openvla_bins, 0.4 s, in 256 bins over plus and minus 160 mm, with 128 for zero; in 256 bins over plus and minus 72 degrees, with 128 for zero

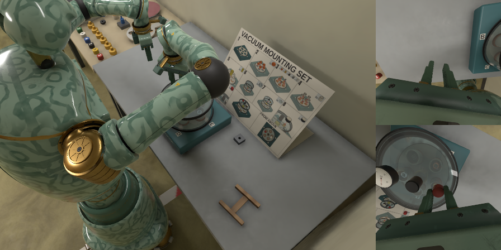R -38 -157 954, 6 58 81, -93 -27 27, 27. L -163 -292 1058, 7 58 81, 26 78 -57, 23. Base. Camera 842, -6 -58 -81

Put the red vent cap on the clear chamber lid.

128 130 131 128 129 129 37 128 128 128 128 128 128 54 128 128 128
